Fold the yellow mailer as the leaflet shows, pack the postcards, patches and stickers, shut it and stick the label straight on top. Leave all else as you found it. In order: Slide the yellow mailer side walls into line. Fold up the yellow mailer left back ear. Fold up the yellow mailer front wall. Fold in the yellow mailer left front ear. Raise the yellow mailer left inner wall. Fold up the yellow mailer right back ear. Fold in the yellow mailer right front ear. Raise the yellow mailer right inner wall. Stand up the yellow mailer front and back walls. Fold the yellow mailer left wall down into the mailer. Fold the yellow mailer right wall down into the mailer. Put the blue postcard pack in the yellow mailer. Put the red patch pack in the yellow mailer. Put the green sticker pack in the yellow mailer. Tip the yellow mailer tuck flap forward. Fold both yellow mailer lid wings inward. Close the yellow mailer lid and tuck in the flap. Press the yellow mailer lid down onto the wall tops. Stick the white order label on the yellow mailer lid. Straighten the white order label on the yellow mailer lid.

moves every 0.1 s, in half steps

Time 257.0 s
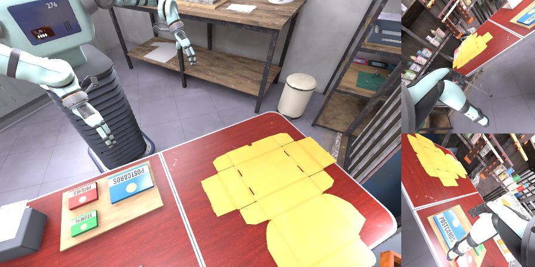C548 R419611348500600500569500427081t513490603i518589604m503590605e345522347 L478604455500600500431500573081t513510603i518411604m503411605e444563544

R498498500 L498496502
R498504500 L498504500e506488499
R496522501e502528492 L498520500e513476499
R496540501e503546484 L498536500e515476497
R498548500502500500500e504554482 L498544500502500500500e515486495
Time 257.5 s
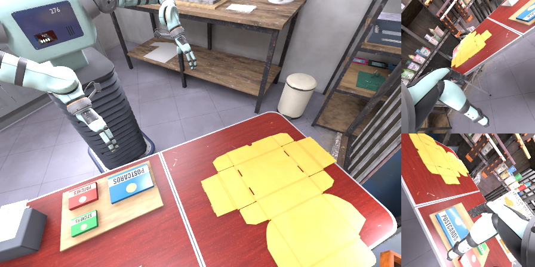C548 R418618349499600500569501427081t513490603i518589604m503590605e346527346 L478611455500600500431500573081t513510603i518411604m503411605e446560544

R500544498e504554482 L498544500e514494493
R498534500e501546484 L498536500e509502496
R496520501498500500500e501534486 L496522501498500500500e505504497
R496500501e498518489 L495502503e500502500
hold
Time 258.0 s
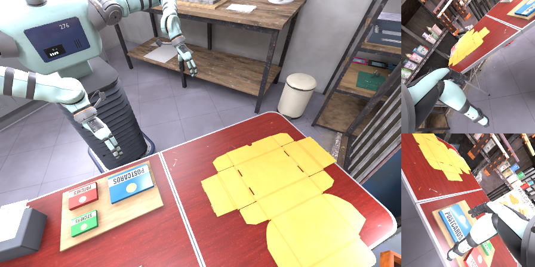C548 R419625348499600500569501427081t513490603i518589604m503590605e346538341 L478618455500600500432500573081t513510603i518411604m503411605e448560544

R498494502
hold
hold
R498500500500500498500
B502503499
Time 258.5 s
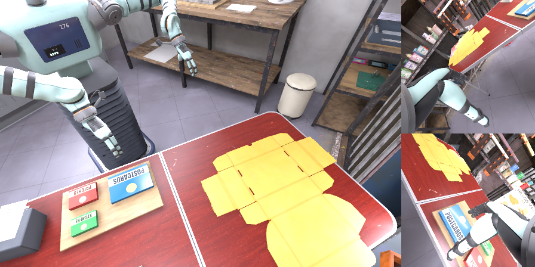C548 R419624349500600500569500427081t513490603i518589604m503590605e346538341 L478618455500600500432500573081t513510603i518411604m503411605e448560544

R496498499 B505509497
L500498502 B509515495
B513520493
B516526490
B519532488
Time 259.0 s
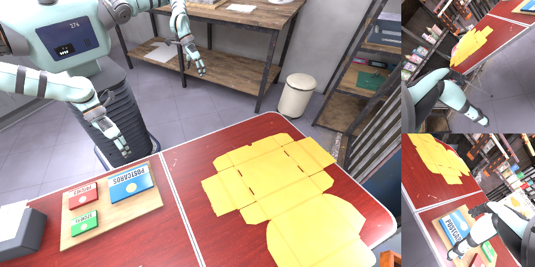C548 R428625349500600500566500425081t513490603i518589604m503590605e353538343 L490618453500600500434500575081t513510603i518411604m503411605e460560543

B522537487
B525542486
B528546484
B531549482
B533553481
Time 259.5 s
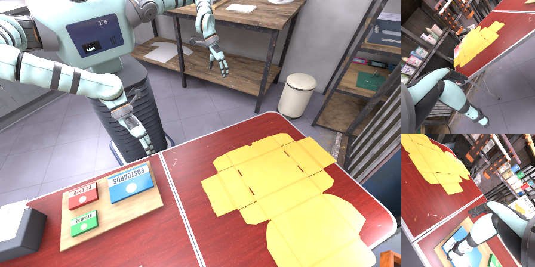C548 R449624349500600500562500421081t513490603i518589604m503590605e373538348 L517618450500600500438500579081t513510603i518411604m503411605e492560541

B535556480
B536558479
B536559479
B537560479
B538560479
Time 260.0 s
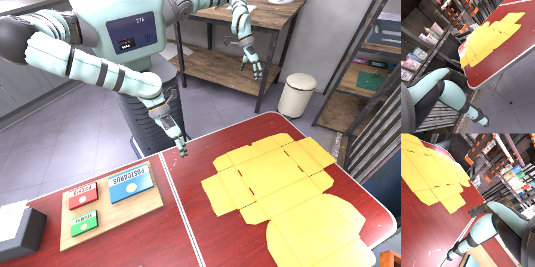C548 R477624347500600500555500417081t513490603i518589604m503590605e401538352 L554618442500600500445500583081t513510603i518411604m503411605e535560536

B538560478
B536559479
B535558480
B535556480
B533553481
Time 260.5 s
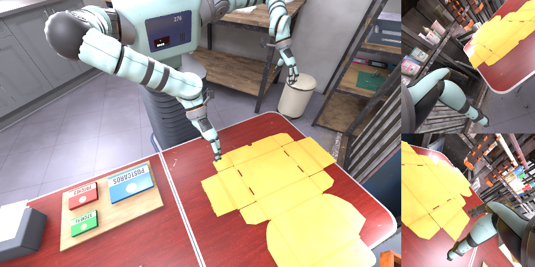C548 R505624343500600500548500413081t513490603i518589604m503590605e429538354 L588618432500600500452500587081t513510603i518411604m503411605e577560526

B530549482
B528546483
B526542485
B523537487
B519531489
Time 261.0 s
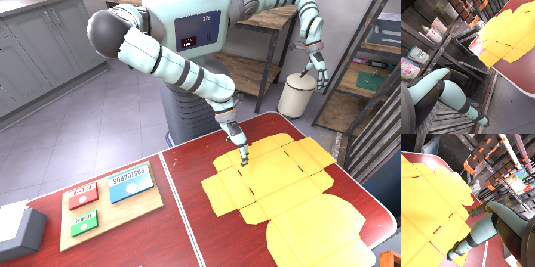C548 R524625339500600500543500410081t513490603i518589604m503590605e450538354 L613618422499600500457500590081t513510603i518411604m503411605e609560517

B516526491
B512521493
B509515495
B505508497
hold
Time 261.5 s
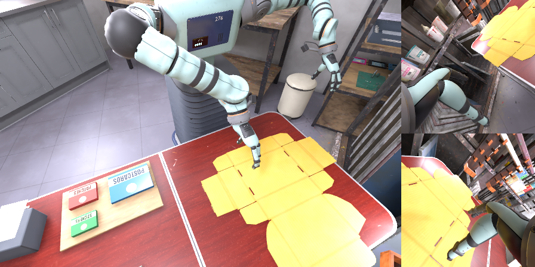C548 R532625337500600500541500409081t513490603i518589604m503590605e459538354 L622618419499600500459500591081t513510603i518411604m503411605e622560513

hold
hold
hold
hold
hold
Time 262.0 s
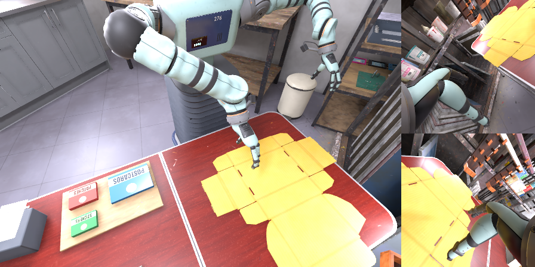C548 R531624337500600500541500409081t513490603i518589604m503590605e459538354 L621618419500600500459500591081t513510603i518411604m503411605e622560513

Li499500500m500508500
Li497500500m500529494
Li496500500m501547476
Li496500500m502542464
Lm502524467
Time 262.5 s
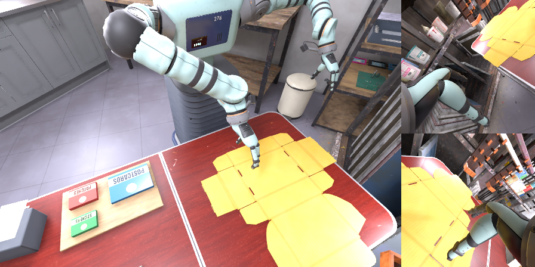C548 R531624337500600500541500409081t513490603i518589604m503590605e459538354 L621618419500600500459500591064t513510603i514411604m504456584e622560513

hold
Lm500502493
Lm500501495
Lm500500496
Ri499500500m500492500
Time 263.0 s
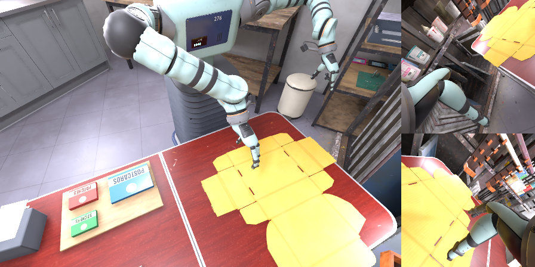C548 R531624337500600500541500409081t513490603i518589604m503590605e459538354 L621618419500600500459500591060t513511603i513412604m505464563e622560513

Ri497500500m500471494
Ri496500500m501453476
Ri496500500m502458464
Rm502476467
hold
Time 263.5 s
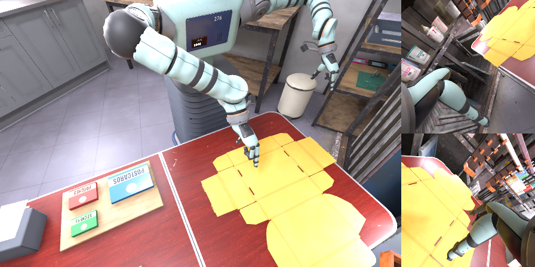C548 R531624337500600500541500409061t513490603i513588604m505538572e459538354 L621618419500600500459500591060t513511603i513412604m505463562e622560513

hold
Rm500499495
Rm500500496
R499500506504502499500
R503506517511504494500
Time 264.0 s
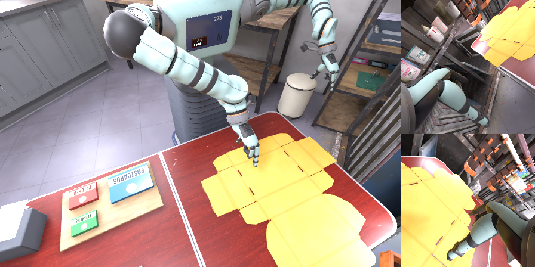C548 R531625338500600502541501409060t513489603i513588604m505537563e459538354 L621618419500600500459500591060t513511603i513412604m505463562e622560513

R510514529521508490500
R517520543532514486500e501526494
R523522556543518483500e503530495
R530520568554522477500e499538494
R541514578564528471500e491542494
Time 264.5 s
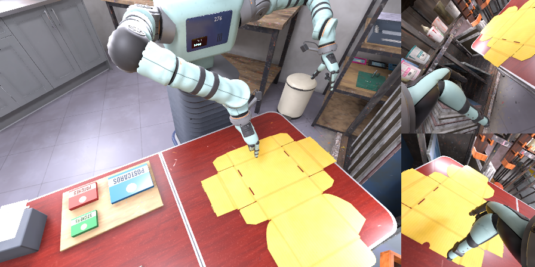C548 R539631354519590539528533410060t513489603i513588604m505537562e459545352 L621618419500600500459500591060t513511603i513412604m505463562e622560513

R550504582572536468500e491554494
R559488580579544466500e487560495
R565470571586550461500e486566497
R568452553595558459500e482570498
R570438525601566458500e479576502
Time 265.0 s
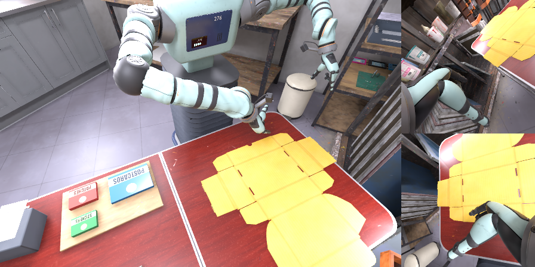C548 R558622373568527568513587452060t513489603i513588604m505537562e456560351 L621618419500600500459500591060t513511603i513412604m505463562e622560513

R563428491605572457500e476580507
R551424452609580458500e473580513
R538424410617590460500e474580515
R520422367630602458500
R494436335641608454500
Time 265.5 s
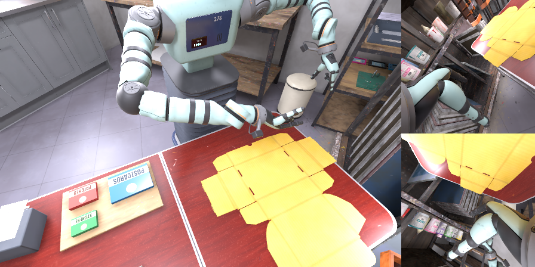C548 R570600347590462478544581538060t513489603i513588604m505537562e450578353 L621618419500600500459500591060t513511603i513412604m505463562e622560513

R460468324645608451500
R427510333645606451500
R402550358641604453500e487554524
R388580394635600453500e487550524
R386596431626594455500e489546524
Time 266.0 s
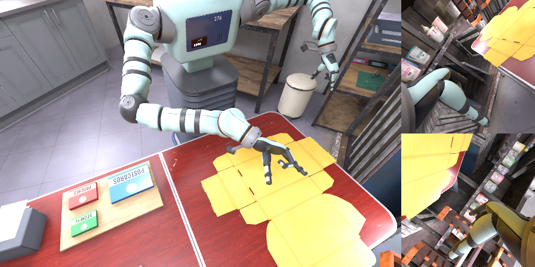C548 R546613306517535408599495516060t513489603i513588604m505537562e445592359 L621618419500600500459500591060t513511603i513412604m505463562e622560513

R391602466617590462500e489540522
R401594493606586465500e491534521
R417576513593580467500e494528517
R432554522580572472500e495520513
R445538527568562478500e498514510
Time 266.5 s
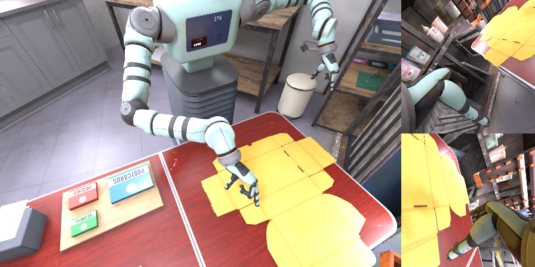C548 R523637308489595472576490436060t513489603i513588604m505537562e442601364 L621618419500600500459500591060t513511603i513412604m505463562e622560513

R457528528557552484500e500512508
R468520526543542489500e501508506
R475512521533532491500
R483506513522522494500
R490502508513512499500
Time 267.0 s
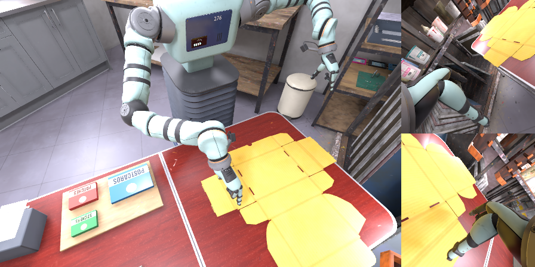C548 R516642314494600508552510415060t513489603i513588604m505537562e441603366 L621618419500600500459500591060t513511603i513412604m505463562e622560513

hold
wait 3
R498496502
R496494501
hold
R498496502
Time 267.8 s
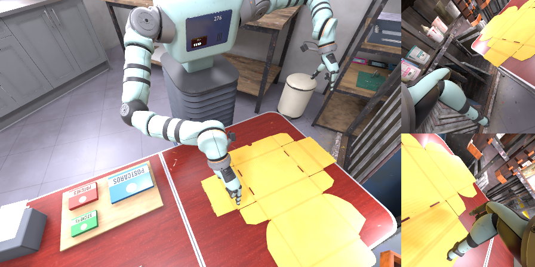C548 R516641315494599509552511415060t513489603i513588604m505537562e441603365 L621618419500600500459500591060t513511603i513412604m505463562e622560513

hold
hold
R500502500t500503501i500497501e504500499 L488508471502500500500t500497501i500503501e517500457
R501508496t500508501i500492498e506504501 L482520439t500492501i500508498e526540426
R502514492500500498500t500511497i500488493 L480524420502502500500t500489497i500512493e522584419
R502514492t500512493i500488489 L473528408503502503500t500488493i500512489e512606404
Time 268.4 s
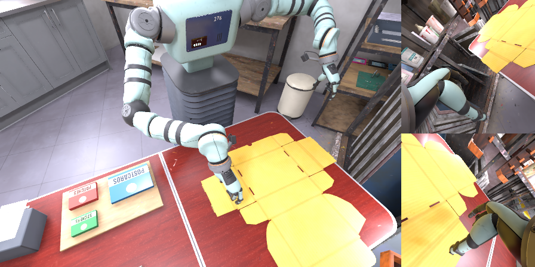C548 R517644313495599509552511415044t513499603i513576601m505537562e442604366 L618623405499600503459497591044t513501603i513424601m505463562e626568501

R502514492t500511488i500490488 L468530401504502501500t500489488i500510488
R502514492t500510489i500497494 L466532399502504500500t500490489i500503494
R502514490t500504493i500497496 L466532399502504500500t500496493i500503496
R502514490t500503497i500500499 L466532399504502501500t500497498i500499500
R502514492t500505500i501493498m500500499 L466532399t500495500i501507498m500500499
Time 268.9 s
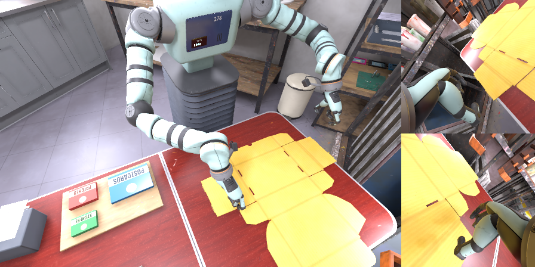C548 R518649311495599509552511415030t513510591i513569592m505537562e444604366 L612632380497600507461492592031t513490592i513431592m505463562e624590471

R502512492t500501499i500499500m501500500 L466534399502502500500t500499499i500501500m501500500
R501512494t500505499i501493498m500500499 L470538402502502500500t500494499i501507498m500500499
R503510495t500499499i500502500m500500501 L477546405502502500500t500501499i500498500m500500501
R501510494 L489558416
R501510496i499504501 L501568437
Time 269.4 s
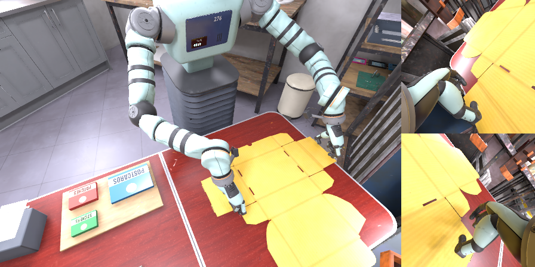C548 R519653308495599509552510415026t513512591i514566591m505537562e447604366 L607645353496599511462488592026t513487591i514434591m505463562e611598444

R500506498 L507560459
R500500500 L506532483
hold
hold
hold
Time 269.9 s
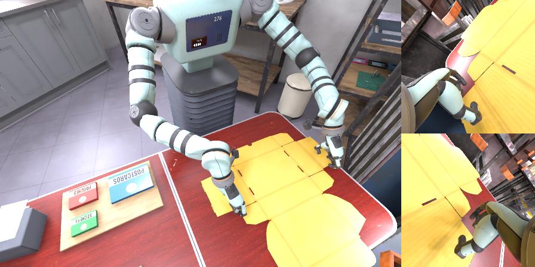C548 R519654308495599509552510415028t513511591i513567591m505537563e447605366 L608654348496599510462490592028t513489591i513433591m505463563e606600439

hold
hold
hold
L498494502
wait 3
R500498502
R500502502 L500502502
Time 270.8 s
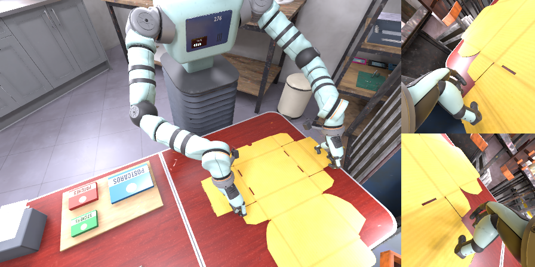C548 R519654308495599509552510415028t513511591i513567591m505537563e447605366 L608654348496599510462490592028t513489591i513433591m505463563e606600439

R500506502 L500506502
R500508502 L498508502
R500508502 L500506500
R500508502 L500506500
R498506502 L500506500
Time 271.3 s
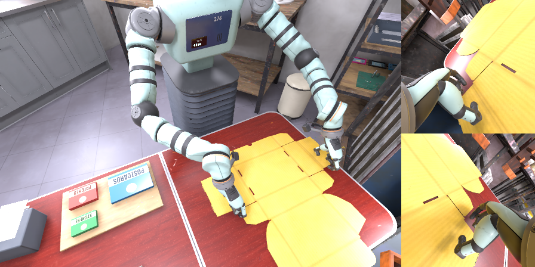C548 R519657308495599509552510415028t513511591i513567591m505537563e448605367 L608656347496599510462490592028t513489591i513433591m505463563e605601439

R498506502500502500500 L500508500
R500506502 L498508502500502500500
R500508502 L498508502
R500508502 L498506500
R500508502 L500506500
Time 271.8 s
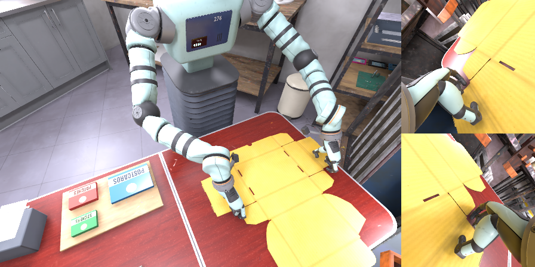C548 R519660308495599509551510415028t513511591i513567591m505537563e449606367 L608659347496599510463490592028t513489591i514433591m505463563e604602438

R500496502 L500496502
Li499499501
Ri500501501
hold
hold
hold
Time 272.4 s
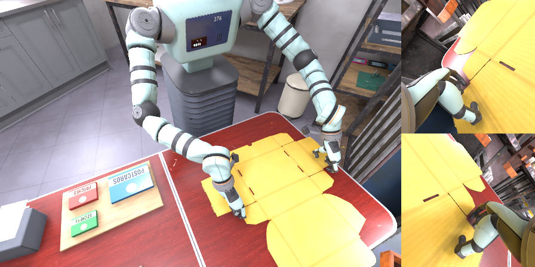C548 R519659308495599509551510415028t513511591i513567591m505537563e449606367 L608659347496599510463490592028t513489591i513432591m505463563e604602438

R495496523 L483498521
R488494547500500502500 L468498542500502500500
R478496557 L462498555500504502500
R471496557500498500500 L463498560
R469498557 L465498560502504500500
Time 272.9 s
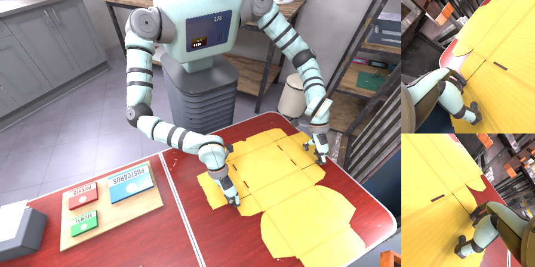C548 R516659317494599508551510415029t513511591i513569592m505537563e440610371 L602659356496600509465490593028t513489591i513432591m505463563e608606448

R467498556502498500500 L467498560502504500500
R465498556502498500500 L467498560502504500500i500501500
R467498558502498500500i500499500 L467498560502504500500
R467498558 L467498560502504500500
R465500556502498500500 L465498560500504502500
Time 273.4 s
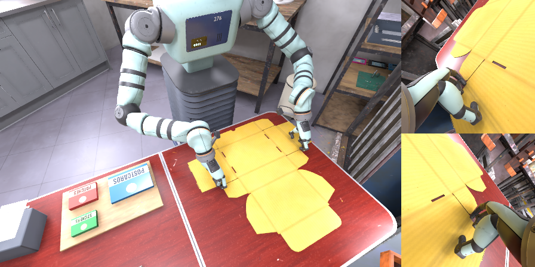C548 R505659334494599508553510416028t513511591i513568592m505537563e426615379 L591659373497599510468490594028t513489591i513432591m505463563e610609461

R468500554500496500500 L467498560500504502500
R469498551 L470498555502504500500
R481498533 L482498535
hold
hold
